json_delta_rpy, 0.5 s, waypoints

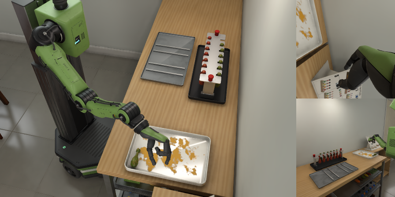R 791 -310 193, 49 -62 -62, 84 53 13, 19, tips 15 23 124, 15 70 125, 6 43 74, -10 40 66. Base. Camera 1082 -817 1200, -38 55 -74, 83 55 -1

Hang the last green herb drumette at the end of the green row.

{"arm": {"position": {"x": 0.4, "y": 1.2, "z": 0.9}, "rotation": {"roll": -0.1, "pitch": 0.0, "yaw": 0.0}, "thumb": {"thumb_x": 0.0, "thumb_y": 0.1, "thumb_z": 0.0}, "index": {"index_x": -0.2, "index_y": -0.3, "index_z": -0.1}, "middle": {"middle_x": -0.1, "middle_y": 0.1, "middle_z": 0.3}, "ring": {"ring_x": 0.0, "ring_y": 0.0, "ring_z": 0.1}}, "base": {"forward": 0.0, "left": 0.0, "turn_left": -1.1}}
